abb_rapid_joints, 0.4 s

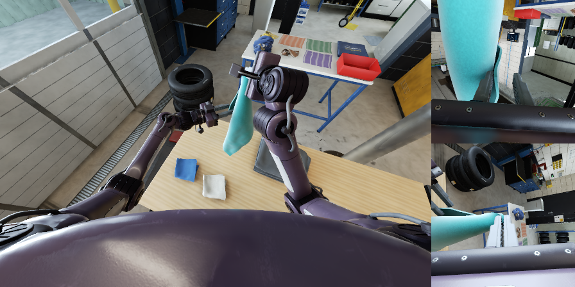R joints 23 10 -29 130 36 -82 92, 564 -105 1364, 90 16 -41, 43 -19 88, 2. L joints 28 11 -23 68 -51 13 13, 615 -59 1151, 37 -93 -3, 93 37 0, 31. Torso joints 942. Base. Head 0 58. Camera 125 0 1639, 53 0 -85, 0 -100 0
T_ROB_R: MoveAbsJ [22.5,9.6,-28.7,130.2,35.8,-81.8,92.2], vmax, fine, tool0;
T_ROB_R: g_MoveTo 2.3;
T_ROB_L: MoveAbsJ [28.5,10.9,-22.8,67.9,-50.8,12.9,13.1], vmax, fine, tool0;
T_ROB_L: g_MoveTo 31.3;
Set_torso [942.2];
Set_base [0.0,0.0,0.0];
Set_head [0.1,57.9];

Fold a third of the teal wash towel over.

T_ROB_R: MoveAbsJ [22.6,9.8,-28.8,130.3,35.9,-81.8,92.4], vmax, fine, tool0;
T_ROB_R: g_MoveTo 0.0;
T_ROB_L: MoveAbsJ [28.5,10.0,-23.0,67.7,-49.9,12.3,13.0], vmax, fine, tool0;
T_ROB_L: g_MoveTo 0.3;
Set_base [-0.1,0.0,0.0];
